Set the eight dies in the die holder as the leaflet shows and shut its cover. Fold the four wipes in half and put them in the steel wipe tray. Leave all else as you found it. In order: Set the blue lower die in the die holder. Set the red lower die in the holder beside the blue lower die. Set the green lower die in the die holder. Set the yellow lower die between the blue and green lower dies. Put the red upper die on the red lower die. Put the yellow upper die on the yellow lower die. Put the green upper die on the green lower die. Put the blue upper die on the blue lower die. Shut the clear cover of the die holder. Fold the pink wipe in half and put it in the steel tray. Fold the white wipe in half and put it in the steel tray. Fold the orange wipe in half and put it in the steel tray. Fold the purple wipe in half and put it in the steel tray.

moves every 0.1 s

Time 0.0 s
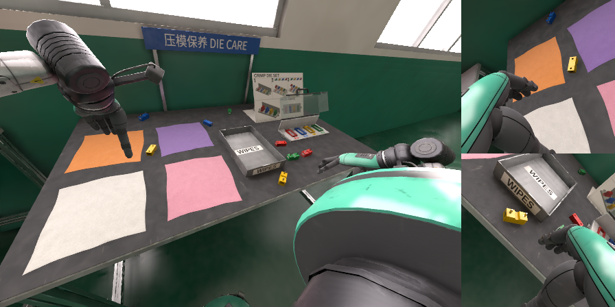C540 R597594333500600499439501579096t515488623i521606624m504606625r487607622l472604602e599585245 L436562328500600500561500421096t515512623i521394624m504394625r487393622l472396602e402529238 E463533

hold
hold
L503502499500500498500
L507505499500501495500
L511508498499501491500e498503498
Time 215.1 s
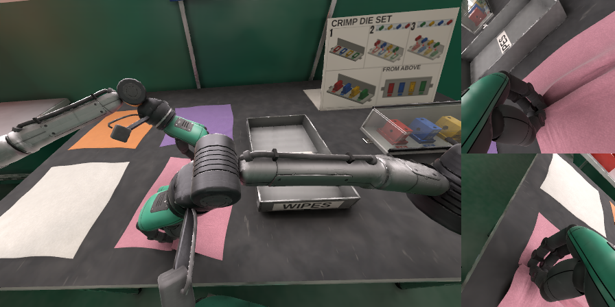C546 R466583272500600500400500509000t518548619i524557624m506547622r491541557l479541552e573548274 L470581321500600500400500509000t519448618i523438625m505447623r490458557l478459551e385542271 E512528

Rt501521488m499487493r499501499 Lt501480489i497520493m500512494r500499499l500499499
Rt501522488i496483493l500501499 Lr500498499
Rr500501499 Lm499512493
Rt502523487i496482493m499487492r500502499 Lt501479488i497521492m498513493
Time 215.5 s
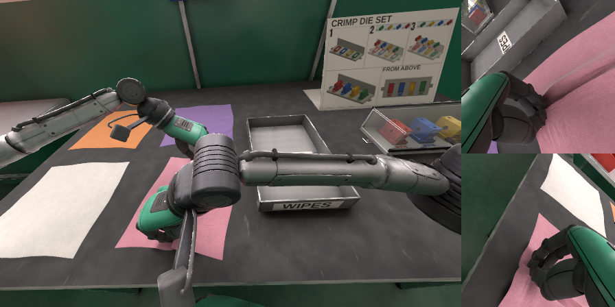C546 R466582272500600500400500509000t518549620i523557625m506546623r490542556l478542551e573548274 L470581321500600500400500508000t519449619i523438626m507447623r490457556l478458551e385542271 E512528

Rt502523487m498486492
Ri497481492 Lt501479487
Rt502524486 Li498522491m502507496
Rt503525486i497480491m498486491 Lt501479487
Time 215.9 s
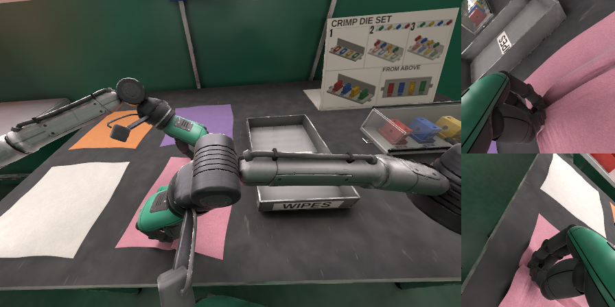C546 R466582272500600500400500509000t517548620i523557625m506545623r490543556l478542551e573548274 L470581321500600500400500509000t519447619i522438626m504456619r490457556l478458551e385542271 E512528

hold
hold
Rt503525485m498485490 Lm501502499
hold
R501503501 L500503500i497523491
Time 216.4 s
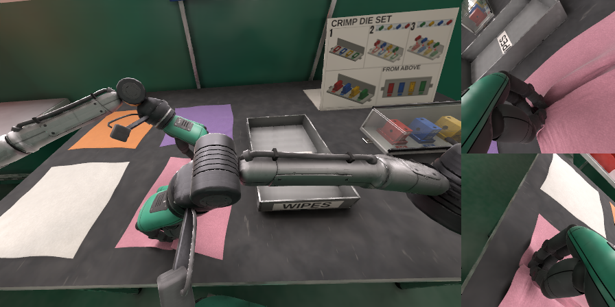C546 R466582272500600500400500508000t517549620i522557626m506545623r490543556l478542551e573548274 L470581321500600500400500508000t520447619i524438626m506456619r490457556l478458551e385542271 E512528

R501501500 L500501499t500478487i496523491m499505497
R501499500 L500499499
R501496500 L500497499t498477486m498506496
R501494500i498479491 L500494499t498477486i492524491m498507496
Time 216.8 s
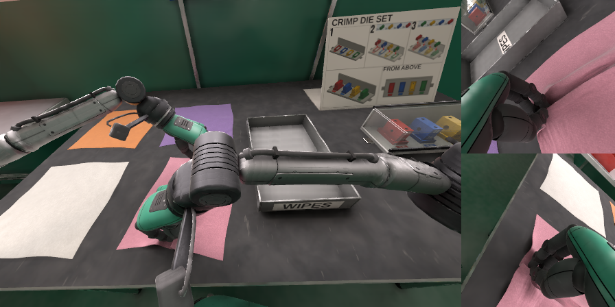C546 R466582272500600500400500509000t517549620i522557626m506543623r490543556l478542551e573548274 L470581321500600500400500509000t522447619i527438626m507455620r490457556l478458551e385541271 E512528

R500492499t503526485 L500492500
R500491499 L500491500i494524490
R500490500i500479490 L500490500i499525489
R500489500t504526484 L500489500
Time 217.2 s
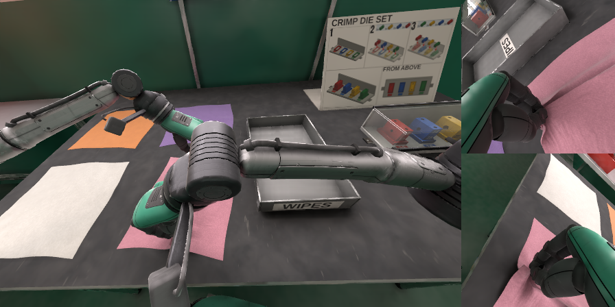C546 R466578272500600500400500509000t516549621i520557626m505542622r490543556l478542551e573546274 L470577320499600500400499509000t521447619i517438626m505458619r490457556l478458551e385541271 E512528

R500487499 L500487500
R500487499i499478490 L500487500
R500488500 L500488500
R500491500 L500491500
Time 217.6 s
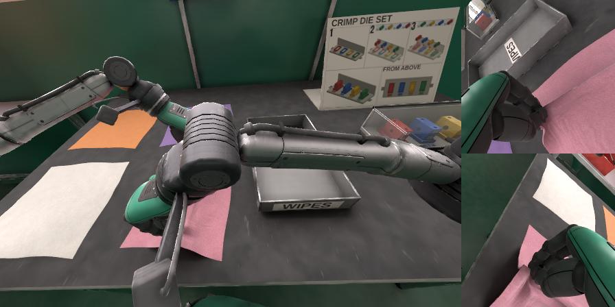C546 R466573272500600500400500509000t517550620i521556626m505542622r490543556l478542551e572544275 L470572320500600500400500509000t521446619i516438626m505459619r490457556l478458551e385540272 E512528

Rt503524485
Rm498489493
hold
hold
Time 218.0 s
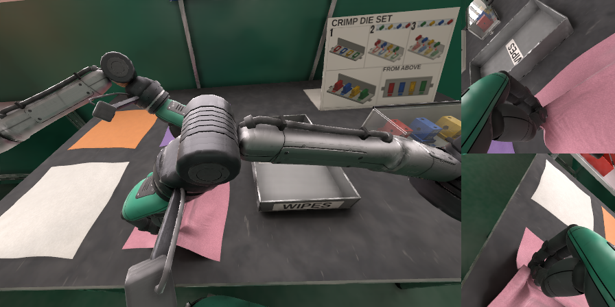C546 R466572272500600500400500509000t516552619i522556626m505538620r490543556l478542551e572543275 L470571320500600500400500509000t521446619i516438626m505459619r490457556l478458551e385539272 E512528

hold
Rm499493495
hold
hold
Rm500496495
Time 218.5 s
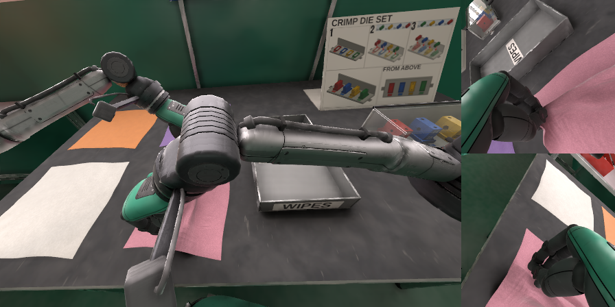C546 R466572272500600500400500509000t516552619i522556626m505537620r490543556l478542551e572543275 L470571321499600500400500509000t521446619i516438626m505459619r490457556l478458551e385539272 E512528

hold
Rt504521487m500497496
R499501500t502507495i500490495m500507501r500499502l500499501
R498502500t499482503i502509501m500524506r500498507l501497504
